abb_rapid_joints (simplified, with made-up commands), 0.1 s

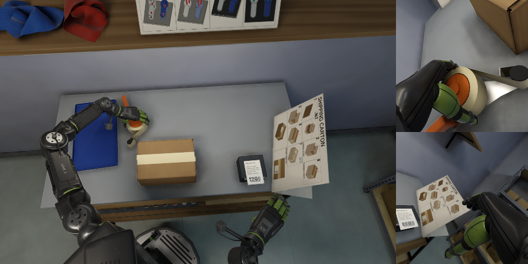R joints 83 63 -60 139 41 -86 69, 468 -213 331, 50 -1 -87, 87 0 50, 96, tips 15 -13 123, 21 105 124, 4 106 125, -13 107 122, -28 103 103. L joints 82 76 -109 63 142 -49 -79, 467 527 37, 3 0 -100, -75 66 -2, 96, tips 14 10 123, 21 -109 121, 4 -109 125, -13 -106 122, -28 -103 103. Torso joints 458. Base. Camera 197 -126 1237, 34 28 -90, 66 -75 1
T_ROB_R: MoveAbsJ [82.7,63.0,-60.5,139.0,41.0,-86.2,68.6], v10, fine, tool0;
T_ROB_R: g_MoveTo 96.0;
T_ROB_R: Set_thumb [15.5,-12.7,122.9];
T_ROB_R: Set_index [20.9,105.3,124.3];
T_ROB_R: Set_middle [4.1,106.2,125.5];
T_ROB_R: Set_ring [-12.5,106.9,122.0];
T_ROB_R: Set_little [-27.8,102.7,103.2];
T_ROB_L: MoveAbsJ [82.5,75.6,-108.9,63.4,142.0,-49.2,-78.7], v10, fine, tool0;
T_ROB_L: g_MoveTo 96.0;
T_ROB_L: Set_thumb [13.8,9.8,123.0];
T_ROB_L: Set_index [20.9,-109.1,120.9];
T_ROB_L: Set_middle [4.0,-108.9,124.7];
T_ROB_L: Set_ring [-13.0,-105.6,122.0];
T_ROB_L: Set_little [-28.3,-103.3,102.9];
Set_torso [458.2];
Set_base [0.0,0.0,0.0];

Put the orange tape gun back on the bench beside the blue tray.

T_ROB_R: MoveAbsJ [82.7,62.8,-60.5,138.9,41.0,-86.3,68.6], v10, fine, tool0;
T_ROB_R: Set_thumb [15.4,-12.7,123.2];
T_ROB_R: Set_index [20.9,105.4,124.3];
T_ROB_R: Set_ring [-12.4,106.2,122.0];
T_ROB_R: Set_little [-28.2,104.2,102.2];
T_ROB_L: MoveAbsJ [81.9,75.4,-108.8,62.9,142.7,-49.2,-79.5], v30, fine, tool0;
T_ROB_L: g_MoveTo 88.6;
T_ROB_L: Set_thumb [11.8,-6.7,125.6];
T_ROB_L: Set_index [20.9,-104.1,122.4];
T_ROB_L: Set_middle [4.0,-99.4,126.2];
T_ROB_L: Set_ring [-11.5,-99.1,123.5];
T_ROB_L: Set_little [-28.5,-104.8,102.5];
Set_base [-0.2,0.1,0.0];
